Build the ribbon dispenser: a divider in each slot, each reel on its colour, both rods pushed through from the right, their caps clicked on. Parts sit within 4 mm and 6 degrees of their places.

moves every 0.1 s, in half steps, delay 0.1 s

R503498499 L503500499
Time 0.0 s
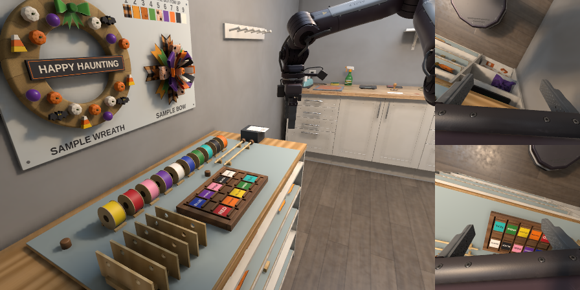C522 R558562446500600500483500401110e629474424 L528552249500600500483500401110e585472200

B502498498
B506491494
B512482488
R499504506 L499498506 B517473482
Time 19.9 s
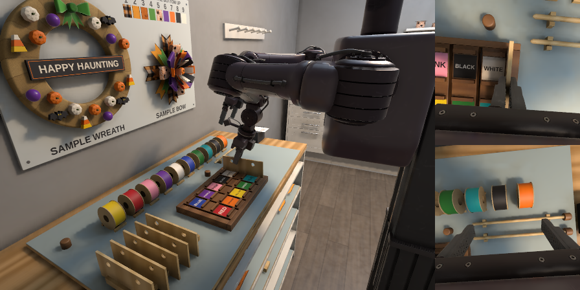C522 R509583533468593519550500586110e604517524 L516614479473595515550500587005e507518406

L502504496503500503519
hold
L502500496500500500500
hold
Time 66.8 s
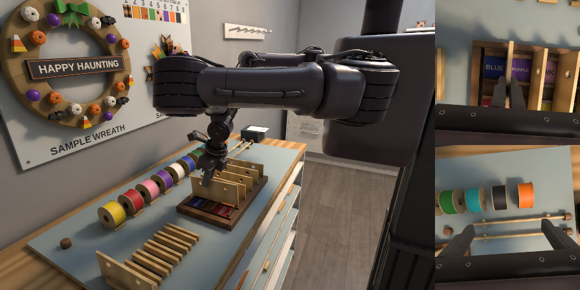C522 R509583533468593519550500586110e605517525 L487610428475596514550500587005e485517352

L500508500
L498510499
L498510499
L501510498501500503500
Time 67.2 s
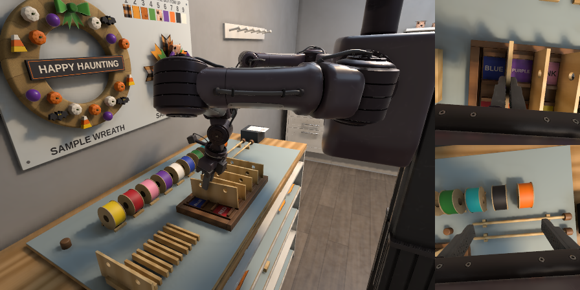C522 R509583533468593519550500586110e605517525 L486613429475596514550500587005e485517353

L502508496
L502508496503500503500
L503508497503500503500
L503506497502500505500
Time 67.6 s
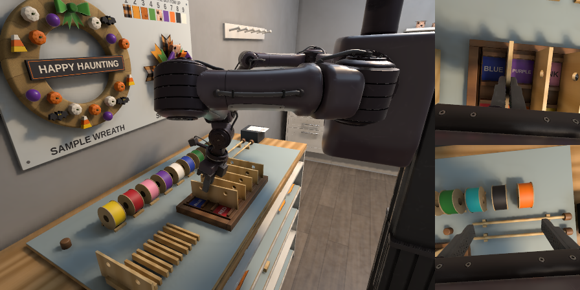C522 R509583533468593519550500586110e605517525 L487615429473595515550500587005e485518353

L503506497502500505519
hold
L502500496502500501500
hold
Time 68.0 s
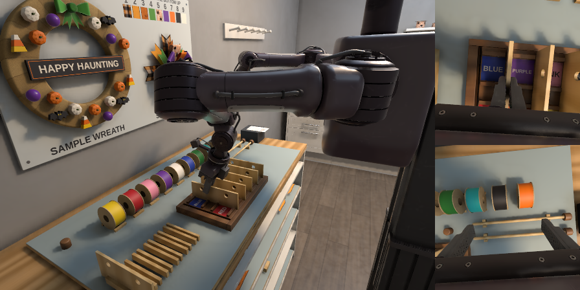C522 R509583533468593519550500586110e604517525 L487616429470594516550501587011e485519353

hold
hold
hold
R490510502502500501460 L502484496
R475526506501500503460 L500466496
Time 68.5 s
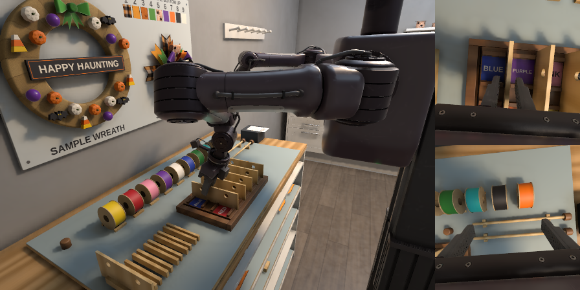C522 R508583533468593519550500586110e605517524 L487616428470594517550500587024e485519353

R454548510501500503460 L495442491
R439562514503500503500 L488430477
R432566513505500504461 L470450451
R439560514504500506500 L455482426e513490414
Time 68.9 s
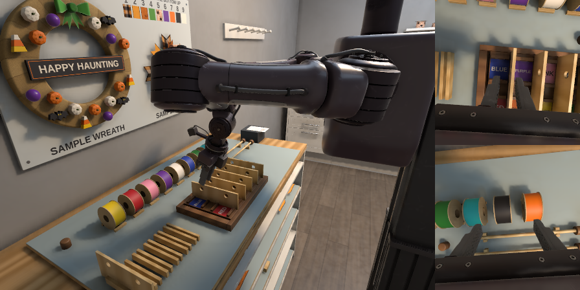C522 R497595536466592520550500586077e596521523 L485603425470594517550500586024e486514348

R455544508 L448498412e520496408
R474526504 L448502412
R490510502 L449502415
L449502415
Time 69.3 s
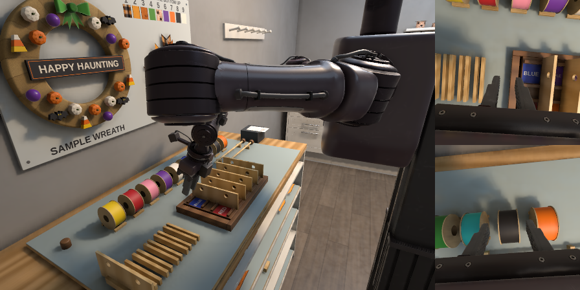C522 R488604538464591521550500586060e587526519 L473603407471594517550500587024e490513328

L447502414
L446502416
L446502416
L446502416
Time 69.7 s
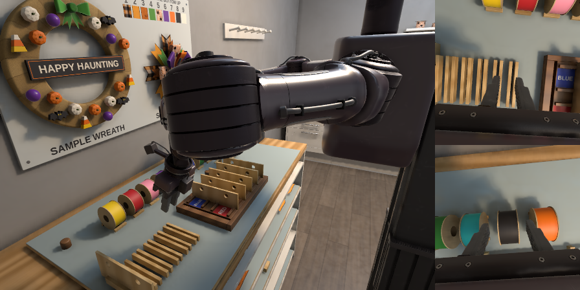C522 R488604539464591521550500586060e587526519 L461604389471594517550500587024e499516310

L448502417
L448502417
L448502417
L450502418
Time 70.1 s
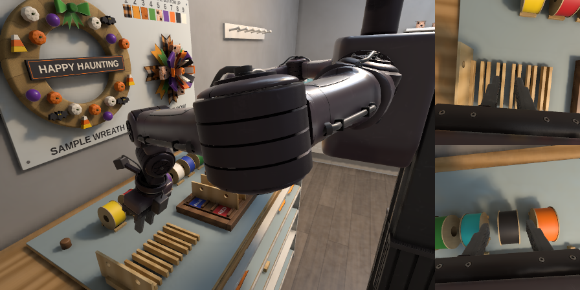C522 R488604538464591521550500586060e587526519 L449605370471594517550500587024e508519299

L454504424
L459504435
L472502454
L485500471
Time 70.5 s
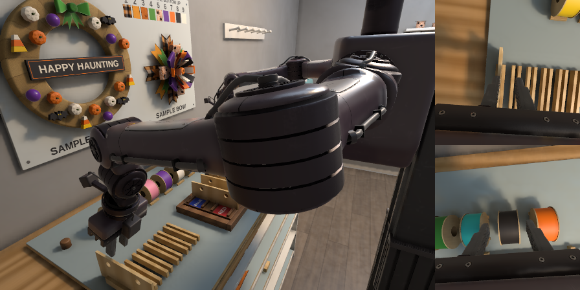C522 R488604538464591521550500586060e587526519 L438606355471594517550500587024e513521295

L495500487
hold
hold
hold
hold
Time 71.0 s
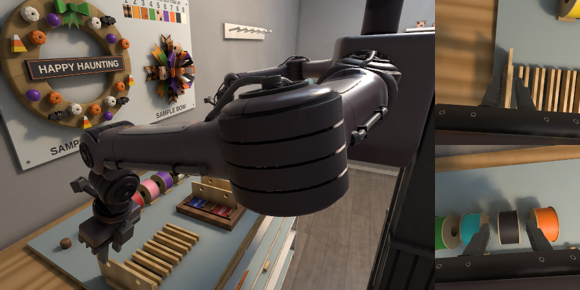C522 R488604538464591521550500586060e587526519 L437606352471594517550500587024e513521294

L503496503
L505496504
hold
L504498502
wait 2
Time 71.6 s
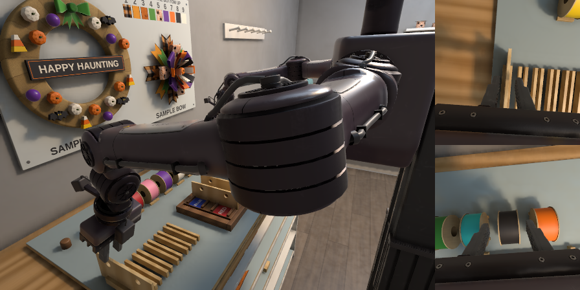C522 R488604538464591521550500586060e587526519 L437606353471594517550500587024e513521295

R504508500 L504510500
R504520500 L504522500
R506536501 L504536500e486498511
R506542501501500503500 L504544502e483498514
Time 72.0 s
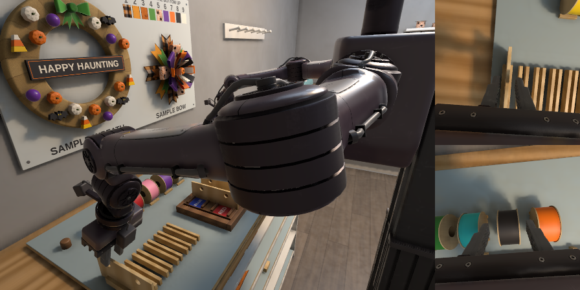C522 R488607538464591521550500586060e587527519 L437610352471594517550500587024e513521295

R504534500 L504538502e483500514
R504522500500500500460 L504522502500500500476
R503508499500500500460 L504508500
R503502499500500500460 L503502497
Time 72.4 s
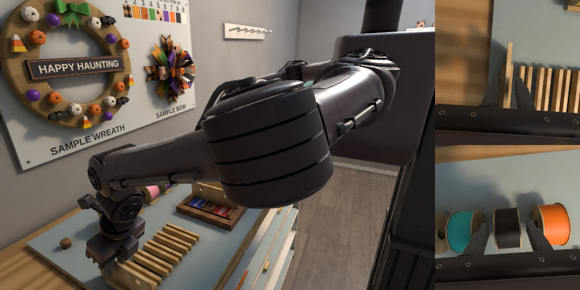C522 R489614539464591522551500586060e586529519 L437617353471594517550500587024e511521297

R503500499500500500460 L503500499
R503500499500500500460
R503500499500500500490
R503500499500500500490
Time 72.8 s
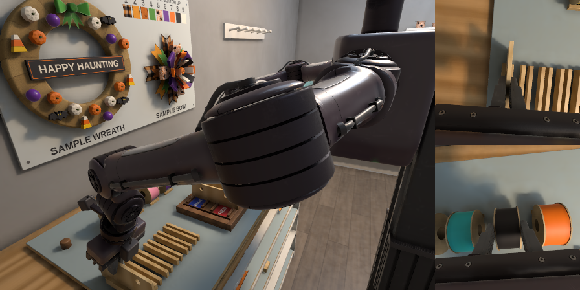C522 R489614538464591522551499586040e586530518 L437617353471594517550500587005e511521297

R503500499500500500490
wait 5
L502482501
L504462502
L509436509
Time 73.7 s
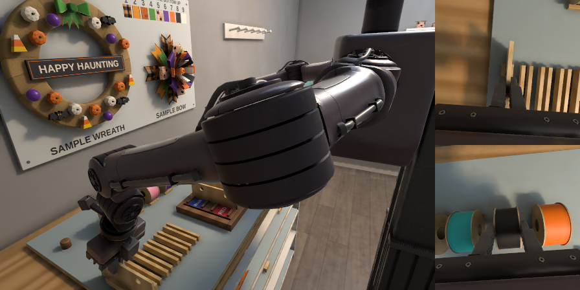C522 R489614538464591522551499586040e586530518 L437616353471594517550500587005e511521297

L518424524
R504500502 L536446552498500499500
L553478577
L559496588
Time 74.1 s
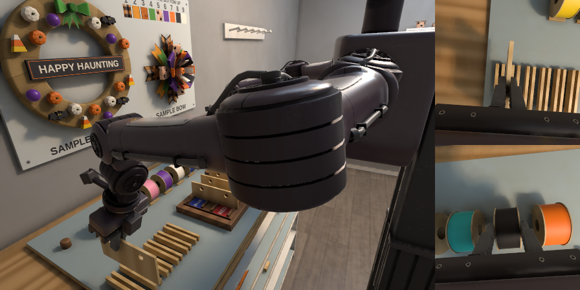C522 R489614538464591522551499586040e586530518 L441604358471594517550500587005e512520295

Re495502498 L560500589499500497500e460484539
L561500587
R504500502500500500500 L559498587
L561500587499502497500
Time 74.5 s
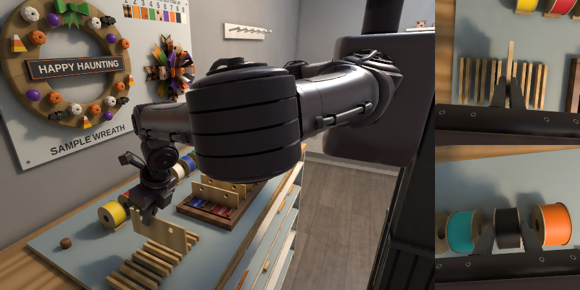C522 R489614538464591522551500586040e586530519 L454603377472595516550501587005e505517302

L559500587e450482570
L561500587499500497500
L559500587
L558500584499500497500
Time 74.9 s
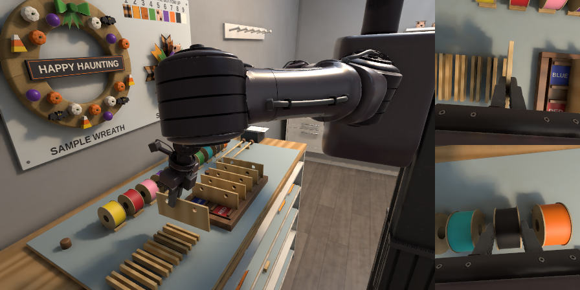C522 R489614538464591521550500586040e586530519 L467604396473595515550501586005e495514316

L553500577
L544508562
L533514544501500498500
L518516524
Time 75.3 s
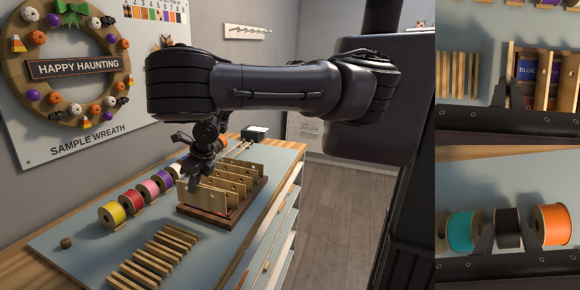C522 R489614538464591521550500586040e586530519 L478605413474596514550501586005e488514334

L506514507
L501508498
hold
hold
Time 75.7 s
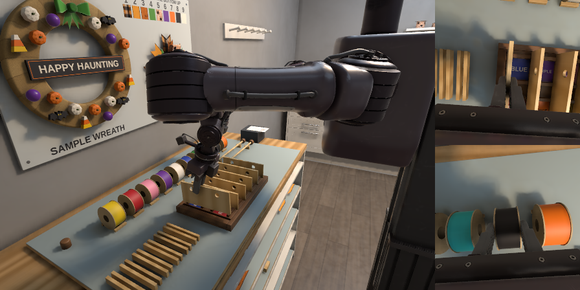C522 R489614538464591521550500586040e586530519 L480608416475596515550500586005e487515338

hold
hold
hold
L501500498
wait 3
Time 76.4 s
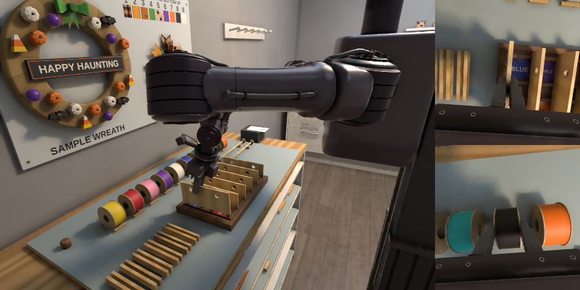C522 R489614538463591521550500586040e586530519 L480608416475596515550500586005e487516337

L501500498
L501506498e498496508
L501510498
L502508501
L502510501
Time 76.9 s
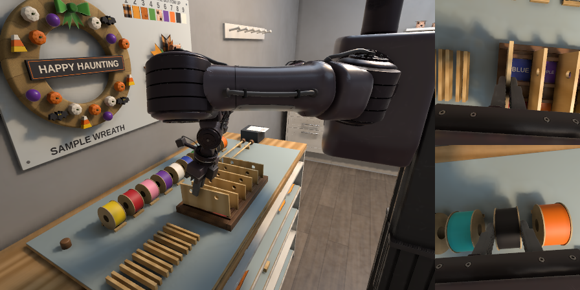C522 R489614538463591521550500586040e586530519 L480610416475596515550500586005e487515338

L500510500
L498508499
L498508499
L500510500
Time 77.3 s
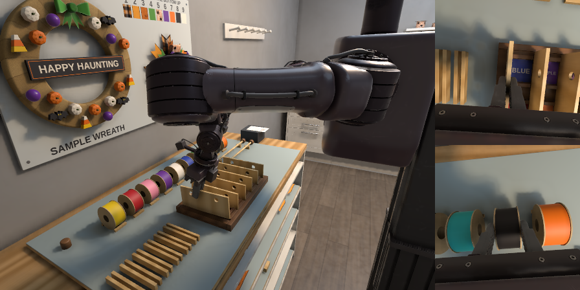C522 R489614538463591521550500586040e586530519 L479612416475596515551500586005e487516338

L503510499501498503500
L503508499502500505500
R503500499500500500500 L503508499502500505500
L503506497502500505500
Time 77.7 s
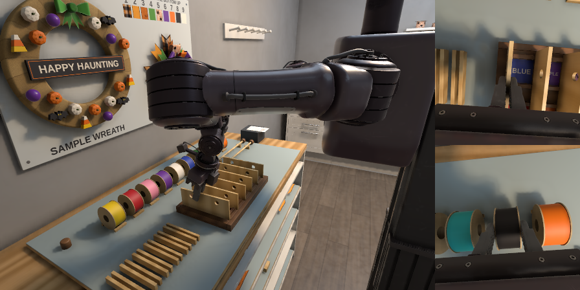C522 R489614538463591521550500586040e586530519 L479615416473595516550500586005e487518339

L503506497503500503519
hold
L503502499
L503500499499500502500
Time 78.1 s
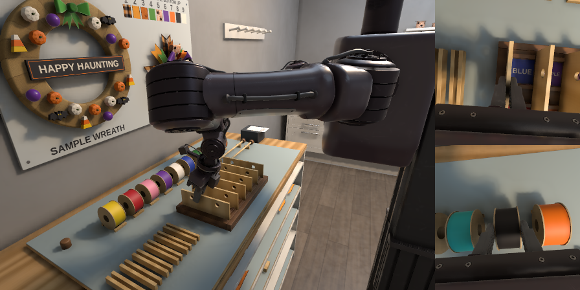C522 R489614538463591521550500586040e587530519 L480616416471594517550500587005e487519338

hold
L503498499500500500500
hold
hold
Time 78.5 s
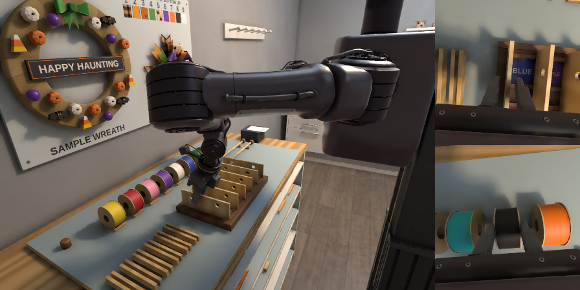C522 R489614538463591521550500586040e587530519 L480616416471594517550500587024e487519338

hold
hold
R503484499 L503486499
R505464498 L500468500
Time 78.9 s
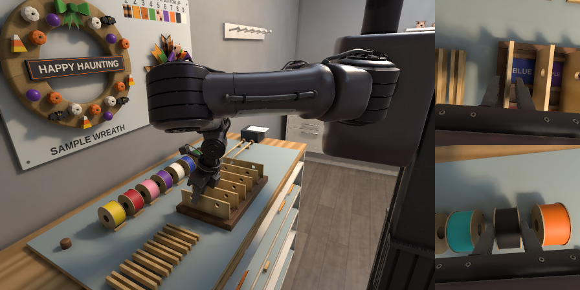C522 R489614538464591521550500586040e587530519 L480616416471594517550500587024e487519338

R508432493 L496444505
R514410484 L488430512502500501535
R514408465 L467448533501500503500
R516422441 L446478556500500504500
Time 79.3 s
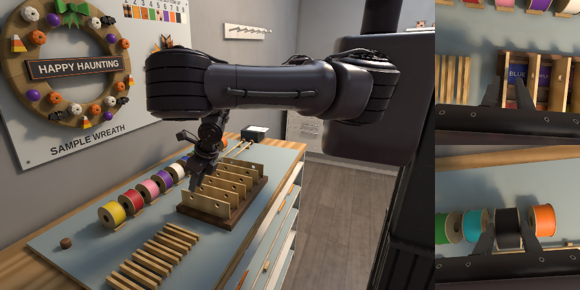C522 R491598536463590521551500586040e590525521 L477604418470594518550500587024e487514337

R514450421 L433496569501500503500e491496568
R514476407 L431502569503500503500e493500567
R514490397 L433502569504500506500e496506566
R516494393 L436502568e499510570
